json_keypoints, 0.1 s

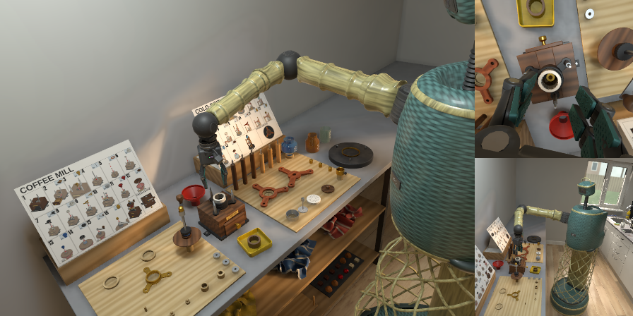R 753 -262 221, 1 0 -100, 98 22 1, 60. Base. Camera 585 813 968, 6 -85 -52, -99 0 -11
{"arm": {"points": [751.9, -261.9, 341.1, 713.8, -270.7, 220.8, 791.7, -253.5, 221.4]}, "base": [0.0, 0.0, 0.000]}

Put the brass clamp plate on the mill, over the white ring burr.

{"arm": {"points": [782.7, -227.0, 360.0, 744.3, -236.2, 239.9, 822.1, -219.0, 240.1]}}
